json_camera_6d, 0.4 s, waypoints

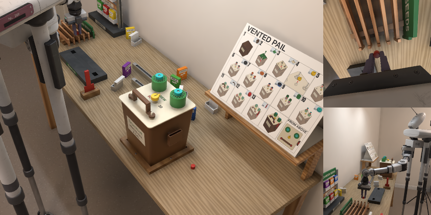R -467 -419 2061, -6 71 70, 82 -37 44, 17. Base. Camera 1117, 1 -76 -65
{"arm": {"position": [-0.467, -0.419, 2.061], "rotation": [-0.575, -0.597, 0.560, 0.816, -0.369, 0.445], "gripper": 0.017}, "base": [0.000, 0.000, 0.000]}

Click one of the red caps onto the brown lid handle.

{"arm": {"position": [-0.405, -0.427, 1.988], "rotation": [-0.404, -0.651, 0.643, 0.914, -0.257, 0.314], "gripper": 0.000}, "base": [0.000, 0.000, 0.000]}
